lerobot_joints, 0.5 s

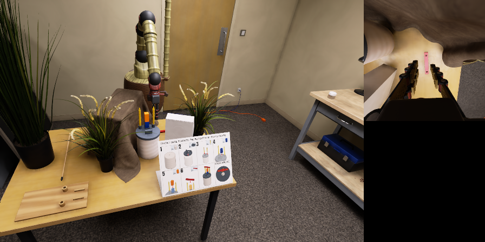R joints -26 15 39 89 -1 36 90, 524 239 162, 0 -1 -100, -89 -45 0, 33. Torso joints 235. Base. Camera 1749 576 943, -84 -9 -54, -16 98 7
{"j1.pos": -26.0, "j2.pos": 15.3, "j3.pos": 38.9, "j4.pos": 89.2, "j5.pos": -0.6, "j6.pos": 36.5, "j7.pos": 89.6, "grip.pos": 25, "t1.pos": 235.4, "forward.pos": 0.0, "left.pos": 0.0, "turn_left.pos": 0.0}

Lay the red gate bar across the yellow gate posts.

{"j1.pos": -28.8, "j2.pos": 22.3, "j3.pos": 43.1, "j4.pos": 86.8, "j5.pos": 0.0, "j6.pos": 27.1, "j7.pos": 92.6, "grip.pos": 25, "t1.pos": 235.4, "forward.pos": 0.0, "left.pos": 0.0, "turn_left.pos": 0.0}
